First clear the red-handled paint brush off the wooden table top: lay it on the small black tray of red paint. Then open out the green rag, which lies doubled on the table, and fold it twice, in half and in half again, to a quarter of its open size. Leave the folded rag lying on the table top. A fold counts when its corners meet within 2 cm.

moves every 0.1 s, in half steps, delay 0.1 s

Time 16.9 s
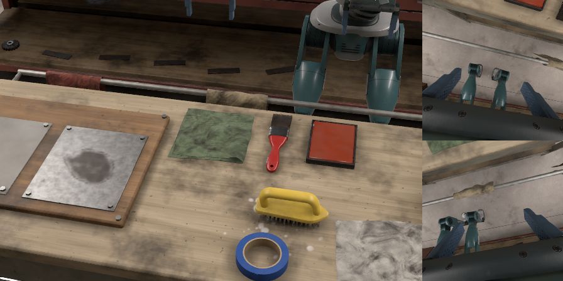C540 R498708629500600500402500521110e487672702 L602710604500600500402500521110e675669610

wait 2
R500500500499502498500
R500502500498506497500
R501502502496512493500
R503502501497516490500
R503502501496520489500e498504513
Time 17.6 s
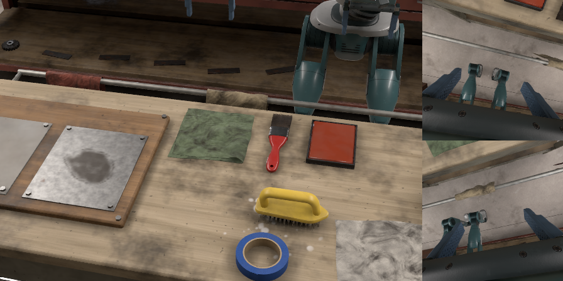C540 R498709629502600498403503525110e487673703 L602710604500600500402500521110e675669610

R504502500494524485500
R504500500492528482500
R506500499494532478500e496512521
R507500496494536473500
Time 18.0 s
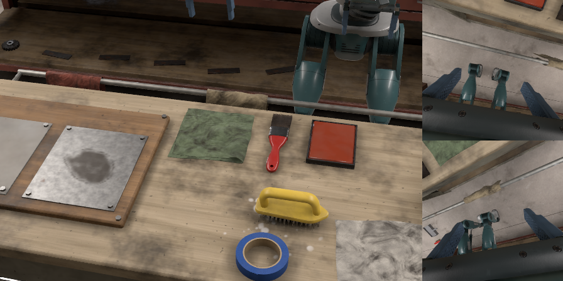C540 R499709629512599493410514541110e486675706 L602710604500600500402500521110e675669610

R509498495492540470500e496514525
R508498493493544467500e495520528
R508494491494548462500e495524528
R510492490497550455500e495528524
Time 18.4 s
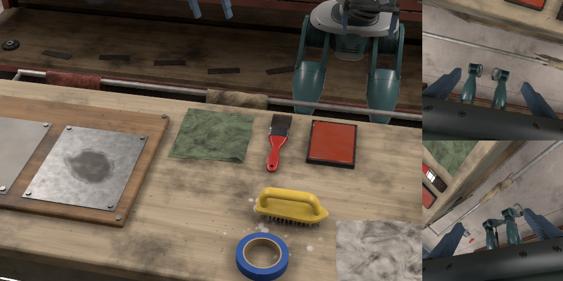C540 R500709628529594482430534563110e485678710 L602710604500600500402500521110e675669610

R511490487500552452500e495532528
R511486482501554446500e495536524
R510480481503554441500e496538525
R508476477506554434500
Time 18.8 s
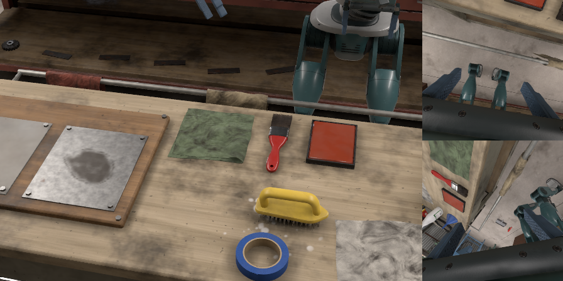C540 R502706626550580467473551582110e484684715 L602710604500600500402500521110e675669610

R507472475510552430500
R505470472514550423500
R501464469517548417500
R496460468522542409500e499550503 Le500500500
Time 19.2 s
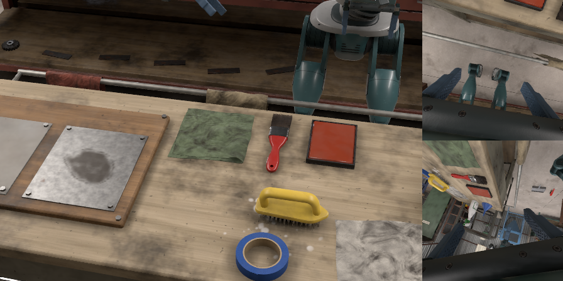C540 R504701621568552448531543585110e483694719 L602710604500600500402500521110e675669610

R492458466526536404500e502556499
R490454462527530399500e502558492
R486458460532522394500e503562482
R482458457532514392500e505558476
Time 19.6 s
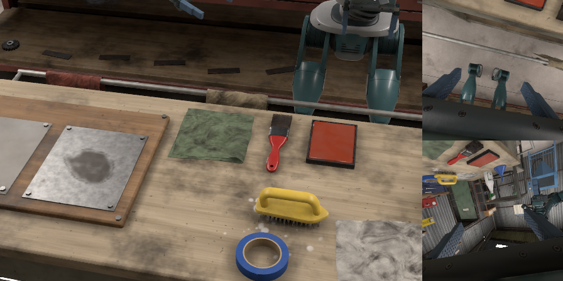C540 R502692614574513434567493574110e483705719 L602710604500600500402500521110e675669610

R479460452535504388500e507556468
R477464448537496384500e509554463
R480468445539486383500
R484476440539478383500
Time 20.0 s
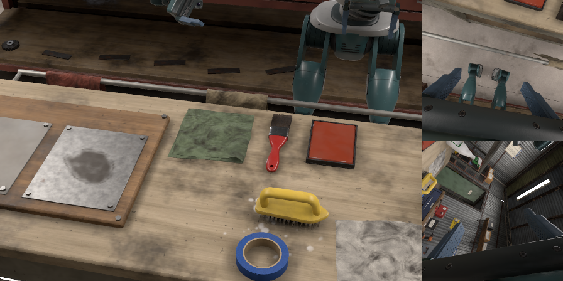C540 R498683604565473429536429560110e485717712 L602710604500600499402500521110e675669610

R489480433541468382500
R497486426542460384500
R507488420542454384500
R522492414542448388500e519518432
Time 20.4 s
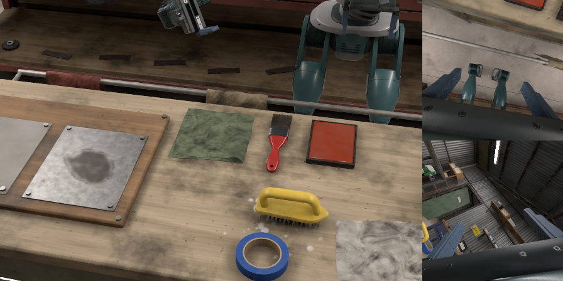C540 R496679590545447429455417534110e488726700 L602710604500600499402500521110e675669610

R536496410541442391500e519510429
R552498406543438395500
R568500406545436398500
R587498406546434402500
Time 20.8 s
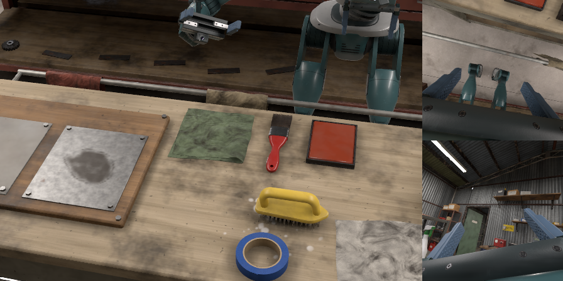C540 R503678571529440426405474484110e492729685 L602710604500600500402500521110e675669610

R603500411546432407500
R616500417549434412500
R631500423554434416500
R646508417560444429500
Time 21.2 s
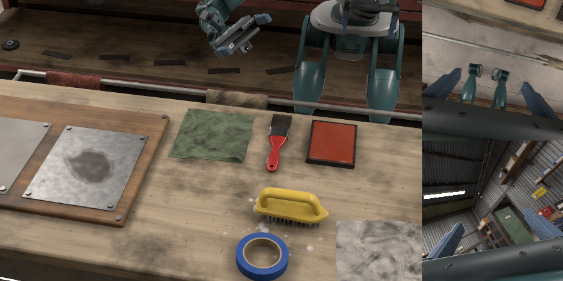C540 R523678552527447419431547446110e499727668 L602710604500600500402500521110e675669610

R627526411561472465500
R591546418554498510500e544458436
R565556433544506541500e541460447
R563560450538500554500e542466453
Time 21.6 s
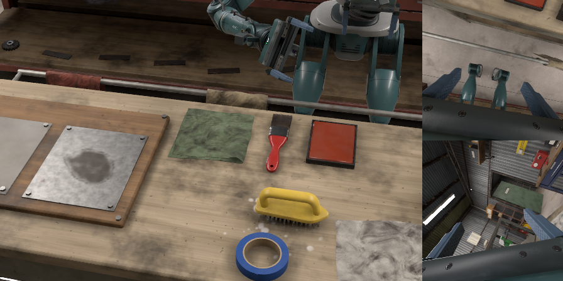C540 R549683535534475410461583462110e508718653 L602710604500600500402500521110e675669610

R569560467536492555500e542466457
R571566483538486554500e539462464
R557576495540482551500
R533598506546486545500
